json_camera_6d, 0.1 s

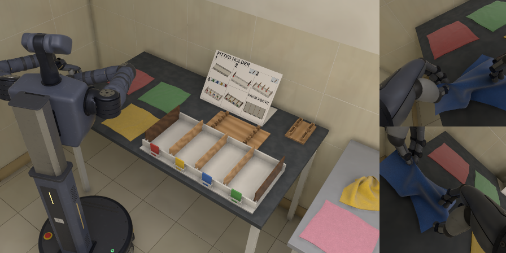R -577 -154 2108, -6 71 70, 58 -55 60, 40, tips 15 20 124, 24 75 125, 7 75 125, -10 40 66, -21 39 59. L -647 -257 2178, 22 85 48, -63 50 -59, 0, tips 18 -44 122, 23 -59 125, 6 -56 124, -10 -43 56, -22 -42 51. Base. Camera 1336, 2 -75 -66
{"right": {"position": [-0.577, -0.154, 2.108], "rotation": [-0.815, -0.439, 0.380, 0.577, -0.549, 0.604], "gripper": 0.040, "thumb": [0.015, 0.020, 0.124], "index": [0.024, 0.075, 0.125], "middle": [0.007, 0.075, 0.125], "ring": [-0.010, 0.040, 0.066], "little": [-0.021, 0.039, 0.059]}, "left": {"position": [-0.647, -0.257, 2.178], "rotation": [0.742, 0.177, -0.646, -0.633, 0.499, -0.591], "gripper": 0.000, "thumb": [0.018, -0.044, 0.122], "index": [0.023, -0.059, 0.125], "middle": [0.006, -0.056, 0.124], "ring": [-0.010, -0.043, 0.056], "little": [-0.022, -0.042, 0.051]}, "base": [0.000, 0.000, 0.000]}

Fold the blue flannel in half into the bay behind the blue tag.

{"right": {"position": [-0.587, -0.145, 2.110], "rotation": [-0.822, -0.398, 0.408, 0.569, -0.551, 0.610], "gripper": 0.041, "thumb": [0.015, 0.019, 0.124], "index": [0.024, 0.074, 0.125], "middle": [0.006, 0.076, 0.125], "ring": [-0.010, 0.040, 0.067], "little": [-0.021, 0.039, 0.059]}, "left": {"position": [-0.647, -0.257, 2.178], "rotation": [0.743, 0.177, -0.646, -0.633, 0.499, -0.591], "gripper": 0.000, "thumb": [0.017, -0.057, 0.116], "index": [0.022, -0.049, 0.122], "middle": [0.005, -0.050, 0.121], "ring": [-0.010, -0.043, 0.056], "little": [-0.021, -0.041, 0.051]}, "base": [0.000, 0.000, 0.000]}
